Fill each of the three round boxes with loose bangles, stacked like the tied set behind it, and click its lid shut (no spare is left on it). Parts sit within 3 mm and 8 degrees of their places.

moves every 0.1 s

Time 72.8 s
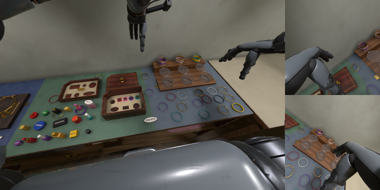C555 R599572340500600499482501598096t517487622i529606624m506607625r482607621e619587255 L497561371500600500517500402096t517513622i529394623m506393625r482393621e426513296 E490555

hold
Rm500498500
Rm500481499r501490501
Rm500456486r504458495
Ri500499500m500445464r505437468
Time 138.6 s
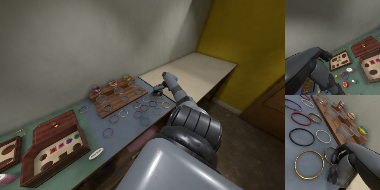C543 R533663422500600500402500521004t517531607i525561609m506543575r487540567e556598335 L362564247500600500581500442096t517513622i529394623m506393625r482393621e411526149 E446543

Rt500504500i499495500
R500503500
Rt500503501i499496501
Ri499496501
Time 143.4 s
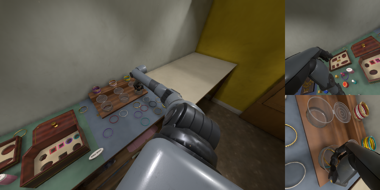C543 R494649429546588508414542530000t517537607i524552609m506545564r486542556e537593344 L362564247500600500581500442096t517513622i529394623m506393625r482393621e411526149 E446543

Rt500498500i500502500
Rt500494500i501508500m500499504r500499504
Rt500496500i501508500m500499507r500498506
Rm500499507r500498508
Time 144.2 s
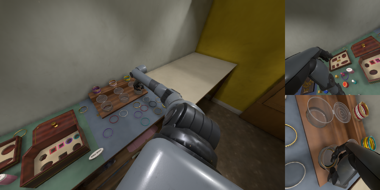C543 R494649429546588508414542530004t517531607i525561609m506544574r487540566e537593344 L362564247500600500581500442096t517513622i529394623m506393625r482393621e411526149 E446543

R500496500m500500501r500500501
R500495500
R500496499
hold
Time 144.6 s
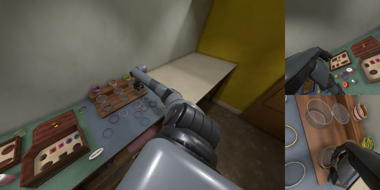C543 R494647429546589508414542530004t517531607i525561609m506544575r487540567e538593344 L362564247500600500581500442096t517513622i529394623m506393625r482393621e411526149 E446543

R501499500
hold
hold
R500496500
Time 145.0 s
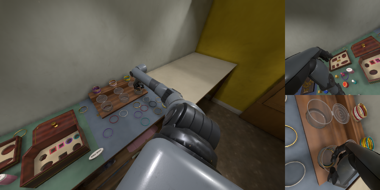C543 R494647429546588508414542530004t517531607i525561609m506544575r487540567e538593344 L362564247500600500581500442096t517513622i529394623m506393625r482393621e411526148 E446543

R501492499
R508487495500500501500
R518485489500500502500
R530490482499501505500
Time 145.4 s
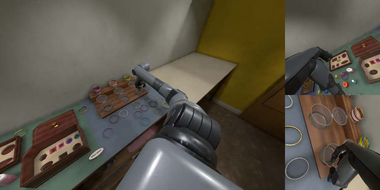C543 R500642425544590508413540530004t517532607i525561609m506544575r487540567e544593343 L362564247500600500581500442096t517513622i529394623m506393625r482393621e411526148 E446543

R541498476499501508500
R546503473499501510500
R546506473498501510500
R545509474498501509500
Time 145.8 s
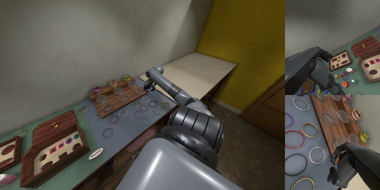C543 R519643414531595506409527531004t517532607i525561609m506544575r487540567e564597330 L362564247500600500581500442096t517513622i529394623m506393625r482393621e410526149 E446543

R545511474498501509500
R546511474498501510500
R546512474498501510500
R545513474498501509500
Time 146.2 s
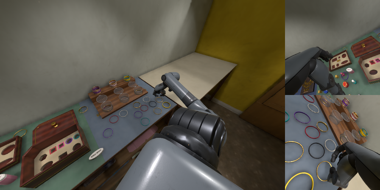C543 R538648403516599503406514532004t517532607i525561609m506544575r487540567e577600314 L362564247500600500581500442096t517513622i529394623m506393625r482393621e411526149 E446543

R544513475498501509500
R542512476499501509500
R538511478499501508500
R530509483498500506500
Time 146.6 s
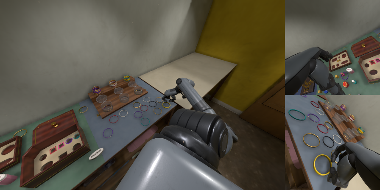C543 R555653393503600501406503533004t517531607i525561609m506544575r487540567e582602301 L362564247500600500581500442096t517513622i529394623m506393625r482393621e411526149 E446543

R522507488499500505500
R512504494
hold
hold
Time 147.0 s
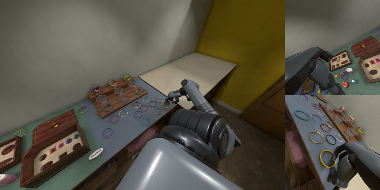C543 R560655391500600501406500533004t517531607i525561609m506544575r487540567e583603298 L362564247500600500581500442096t517513622i529394623m506393625r482393621e411526149 E446543

hold
hold
R500501500
R499509499
R499517498499500500500
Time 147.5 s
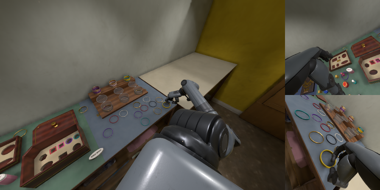C543 R559656390500600501406500533004t517531607i525561609m506544575r487540567e583603298 L362564247500600500581500442096t517513622i529394623m506393625r482393621e411526149 E446543

R500519498
R500516499
R500510500
R500506500t500502500i500497500
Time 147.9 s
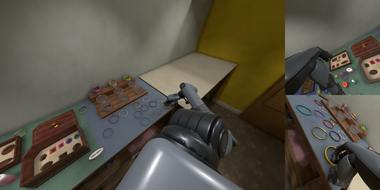C543 R559663390500600500406500533004t517532607i525561609m506544575r487540567e581604298 L362564247500600500581500442096t517513622i529394623m506393625r482393621e411526148 E446543

Rt500504501i499496501
hold
R500502500t500503501i499496501
Rt500503500i499495500
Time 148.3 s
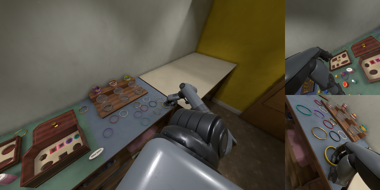C543 R559663390500600500406500533000t517535607i525557609m506544575r487540567e582605299 L362564247500600500581500442096t517513622i529394623m506393625r482393621e411526149 E446543

Rt500503500i499495500
R501502499t500503500i500495500
Rt500499500i500499500
Rt501501499i500498498m500500499r500500499
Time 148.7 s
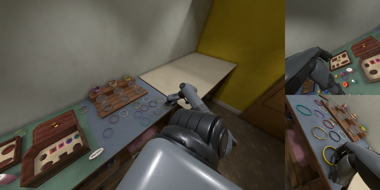C543 R559663390500600500406500533000t517537607i524552609m506544575r487540567e582604298 L362564247500600500581500442096t517513622i529394623m506393625r482393621e411526149 E446543

Rt501504498i500496497m500500497r500500497
hold
Rm500500497r500500497
Rm500500497r500500497
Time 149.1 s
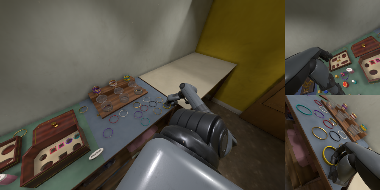C543 R559663390500600500406500533000t517537607i524552608m506544572r487540564e581605298 L362564247500600500581500442096t517513622i529394623m506393625r482393621e411526149 E446543

Rm500500497r500500497
hold
Rt501504498m500500497r500500497
hold
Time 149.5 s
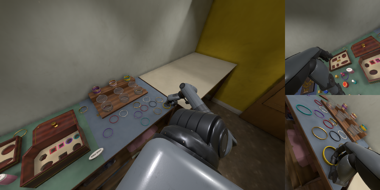C543 R559663390500600500406500533000t517537607i524552608m506544568r487540560e581605298 L362564247500600500581500442096t517513622i529394623m506393625r482393621e411526149 E446543

R500499500
R499491500m500500497r500501498
R495481502500501499500
R487472507500504497500
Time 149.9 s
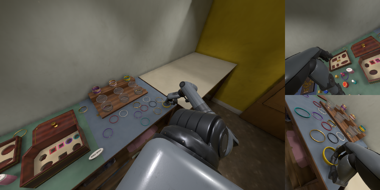C543 R558658391501600500406501535000t517538606i524552608m506544565r487541557e582604298 L362564247500600500581500442096t517513622i529394623m506393625r482393621e411526148 E446543

R478467512499506494500t501504499m500501499r500501499
R469467517499507492500
R462471521499508491500
R458476523499509491500
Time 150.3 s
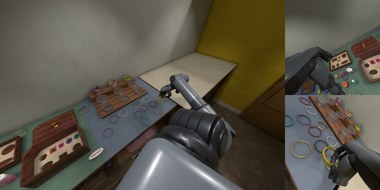C543 R544644399513599498412513545000t517538607i524552609m506545564r487542557e582601305 L362564247500600500581500442096t517513622i529394623m506393625r482393621e411526149 E446543

R456479524499509492500
R456482525500508492500
R456485526500508491500
R455487526499509491500
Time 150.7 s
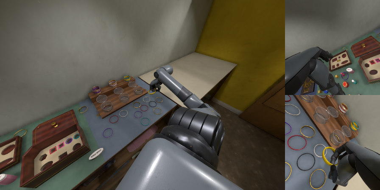C543 R525637410526596494421525555000t517538607i524552609m506545564r487542557e574597321 L362564247500600500581500442096t517513622i529394623m506393625r482393621e411526149 E446543

R454489526499509492500
R454491526500509492500
R455493526500508492500
R457496525500508492500
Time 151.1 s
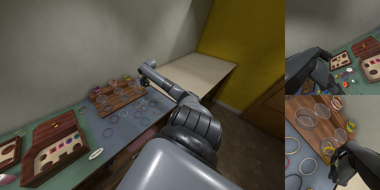C543 R505633421537592489432535565000t517538607i524552609m506545564r487542557e558592338 L362564247500600500581500442096t517513622i529394623m506393625r482393621e411526148 E446543

R461501523500507493500
R470507517500506494500
R481511510500504496500
R491509504
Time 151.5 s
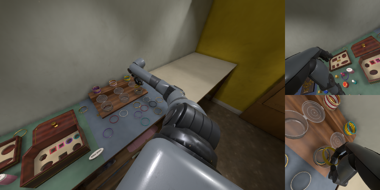C543 R494636427544589485441541570000t517538607i524552609m506545564r487542557e540589345 L362564247500600500581500442096t517513622i529394623m506393625r482393621e411526148 E446543

R498503500500500500500
hold
hold
R500508500502499499500
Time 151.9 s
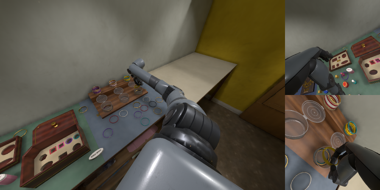C543 R494636427544589486441541570000t517538607i524552609m506545564r487542557e539589346 L362564247500600500581500442096t517513622i529394623m506393625r482393621e411526149 E446543

R500516501505498498500
R500520500505498499500
R500520500503498499500
R499518500
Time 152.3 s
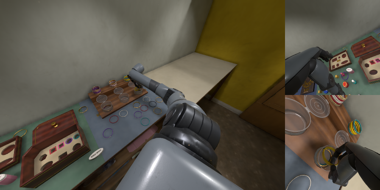C543 R494645427546588492440538570000t517538607i524552609m506545564r487542557e540592344 L362564247500600500581500442096t517513622i529394623m506393625r482393621e411526149 E446543

R500514500
R500511500
R500509500
hold
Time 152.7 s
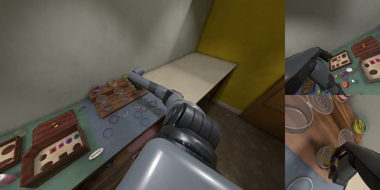C543 R494649427546588492440538570000t517538607i524552609m506545564r487542557e539594343 L362564247500600500581500442096t517513622i529394623m506393625r482393621e411526149 E446543

Rt501503499
Rt500501499i500499499
Rt500499500i500501500
Rt500498500i500502500
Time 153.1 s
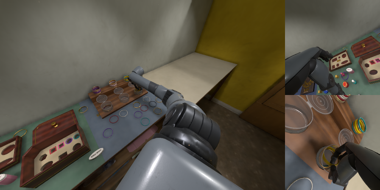C543 R494649427546588492440538570000t517537607i524553609m506545564r487542557e539594343 L362564247500600500581500442096t517513622i529394623m506393625r482393621e411526149 E446543

Rt500498500i500502500
Rt500497500i500503500
Rt500495500i500507500m500500502r500499502
Rt500497500m500499505r500499505
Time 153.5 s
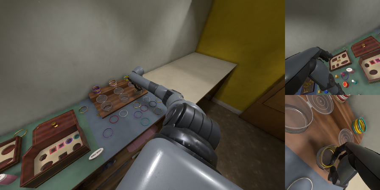C543 R494649427546588492440538570002t517533607i525558609m506545565r487542558e539594343 L362564247500600500581500442096t517513622i529394623m506393625r482393621e411526149 E446543

Rm500500506r500498506
Rt500499501m500500506r500499506
Rm500500506r500500505
R500498500
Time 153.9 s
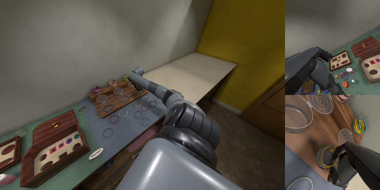C543 R494649427546588492440538570004t517532607i525560609m506544573r487540565e539594343 L362564247500600500581500442096t517513622i529394623m506393625r482393621e411526149 E446543

R500496500r500500502
R500496500i500501501m500500501
R500496499m500500501
hold
